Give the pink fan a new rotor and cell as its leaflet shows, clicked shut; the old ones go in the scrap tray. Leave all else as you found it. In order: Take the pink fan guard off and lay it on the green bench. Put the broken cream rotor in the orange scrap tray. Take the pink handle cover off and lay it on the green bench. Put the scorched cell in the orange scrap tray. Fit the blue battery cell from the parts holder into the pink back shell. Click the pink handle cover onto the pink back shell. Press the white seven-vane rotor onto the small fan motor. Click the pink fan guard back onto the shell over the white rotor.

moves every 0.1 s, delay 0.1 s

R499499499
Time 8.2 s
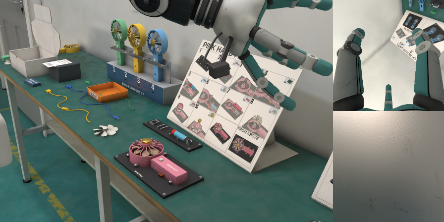C524 R553533385592532480523495597158t500410647i585472647m553573647r447573647l415472647e423442383

B500503500
B500511500
B501522500
R498499502 B501534500
B502544499
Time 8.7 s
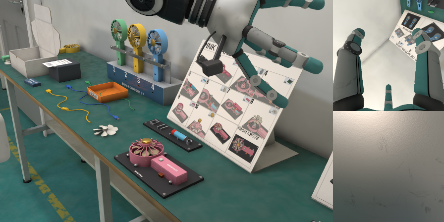C524 R550533390592533480523495597158t500410647i585472647m553573647r447573647l415472647e420442387

B502552499
B502557499
B502561500
B502564500
B502565499
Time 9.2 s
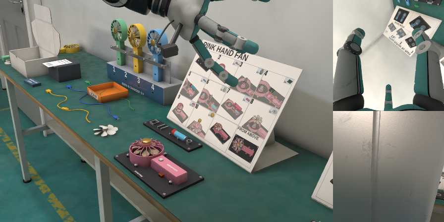C524 R534533415592533480523495597158t500410647i585472647m553573647r447573647l415472647e406442411

B502563499
B502559500
B502553500
B501545499
B501536499
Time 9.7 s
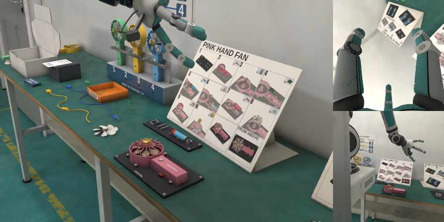C524 R517533442592532480523495597158t500410647i585472647m553573647r447573647l415472647e389442438

B501525500
B501514500
hold
hold
hold
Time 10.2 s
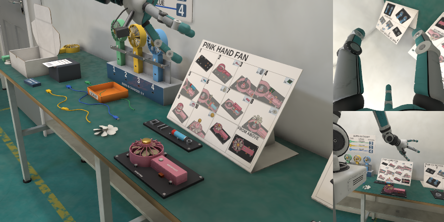C524 R512533449592532479523495597158t500410647i585472647m553573647r447573647l415472647e383442448

hold
hold
hold
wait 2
Ri501500499l499500499
Ri508498496l492498496
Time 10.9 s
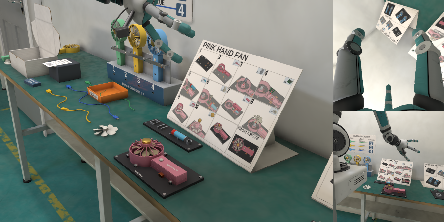C524 R512533449592532480523495597158t500410647i585472647m553573647r447573647l415472647e383442448

Ri516495491l484495491
Ri520493489l480493489
Ri518494488l482494488
Ri513496490l487496490
Ri505498495l495498495
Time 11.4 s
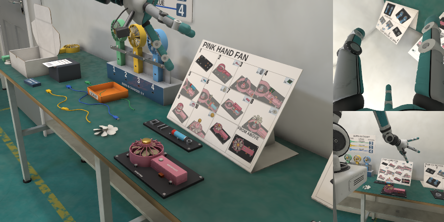C524 R512533449592532480523495597158t500410647i608465634m553573647r447573647l392465634e383442448

Ri506498494l494498494
Ri504499496l496499496
Ri502499498l498499498
R500500501501500500500i502499498l498499498
R501500504503499501500
R503501508505497502500i504499496l496499496
R504502512507496503500
R505503516508496504500
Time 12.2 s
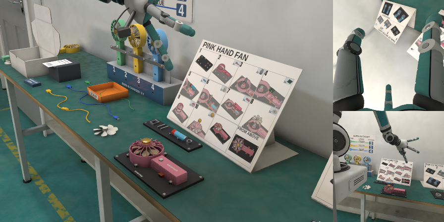C524 R513534451592535483521492597158t500410647i608465633m553573647r447573647l392465633e383442448

R505503519510496505500
R505504522512495506500
R504504524513494508500
R502504526513494510500
R500503527514495511500
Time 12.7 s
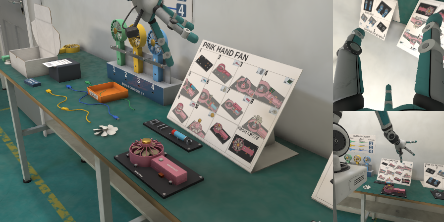C524 R516537463589546498515475596158t500410647i609465633m553573647r447573647l391465633e384442448

R497504527514496513500
R494504526513496515500
R492503525512497516500
R489502522511499517500
R486501519510500519500
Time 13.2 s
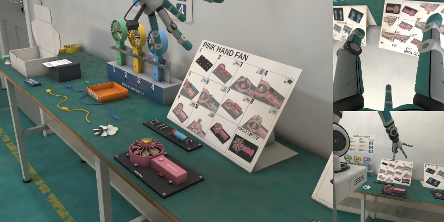C524 R514540478574565517518456588158t500410647i608465633m553573647r447573647l392465633e384443449

R484500515508502520500
R482500511507503520500
R481499507504504520500
R480497503502506520500
R479495499501507519500
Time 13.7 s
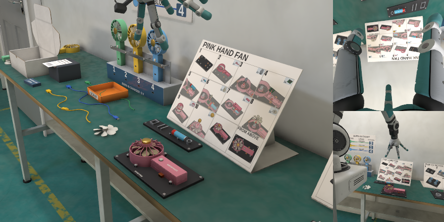C524 R504541486548584524538455581158t500410647i608465633m553573647r447573647l391465633e385443449

R479494496499508518500
R480493493497509517500
R480492491496509516500
R481490490496509514500
R483489489495509513500
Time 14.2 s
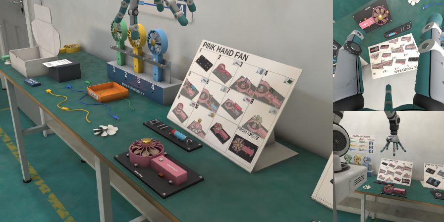C524 R493538483522596515562474574158t500410647i608465633m553573647r447573647l391465633e386443450

R485490489494509511500
R487491490495508509500
R489490491495507508500
R490491492496506506500
R493494494497504504500
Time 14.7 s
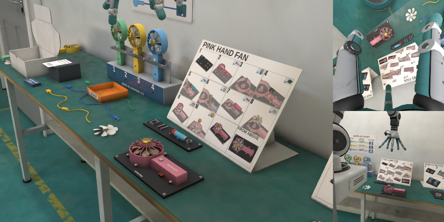C524 R485533478505600504576494565158t500410647i608465633m553573647r447573647l391465633e387443450

R495496495498503503500
R497497497
hold
hold
hold
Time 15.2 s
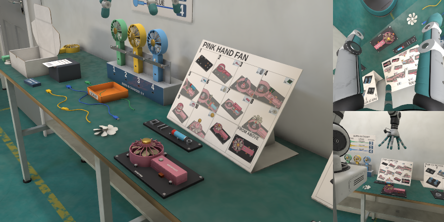C524 R483532476500600500579500561158t500410647i608465633m553573647r447573647l391465633e387443450

hold
hold
R498499498
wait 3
R499501499t500503500m498498500r502498500
R499503499t500506500m496495500r504495500
R499506498t500509500m495493500r505493500
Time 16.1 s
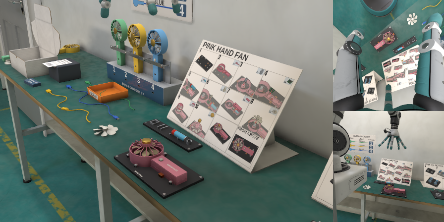C524 R482532476500600500579499561158t500411647i608465633m552572647r448572647l391465633e387443450

R500509498499500500500t500510500m494492500r506492500
R500511499t500509500m494492500r506492500
R499512500t500507500m494491500r506491500
R499512499t500506500m494491500r506491500
R499512499t500505500m494491500r506491500
